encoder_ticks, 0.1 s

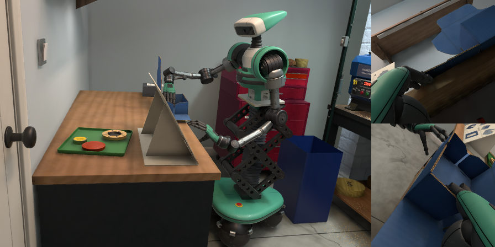R joints 50 39 -43 88 86 -77 -58, 512 -128 838, 2 4 -100, 4 100 4, 96, tips 15 -37 106, 21 129 107, 4 131 108, -12 131 105, -31 125 83. L joints -12 0 20 89 139 -55 -131, 455 259 779, 90 -32 -30, -28 11 -95, 96, tips 15 12 123, 21 -104 125, 4 -106 125, -12 -107 121, -28 -105 102. Torso joints 238. Base. Camera 854 1798 1303, -22 -93 -28, -98 20 8
2622,2487,1557,3044,3029,1176,1386,96,15,-37,106,21,129,107,4,131,108,-12,131,105,-31,125,83,1913,2054,2276,3066,3624,1419,557,96,15,12,123,21,-104,125,4,-106,125,-12,-107,121,-28,-105,102,238,0,0,2048

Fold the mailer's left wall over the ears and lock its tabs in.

2620,2478,1554,3017,3039,1172,1365,96,11,-32,110,20,129,106,4,131,108,-12,131,105,-30,125,83,1877,2139,2249,3175,3609,1501,674,96,15,12,124,21,-106,124,4,-106,125,-12,-107,121,-28,-106,102,237,0,0,2048
